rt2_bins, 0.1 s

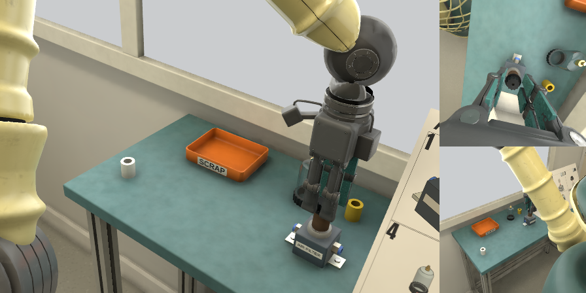R 330 -617 914, 0 0 -100, 80 -61 0, 34. Camera -217 -425 1353, 84 -4 -54, -1 -100 5

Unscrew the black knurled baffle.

0 128 127 128 128 128 87 179
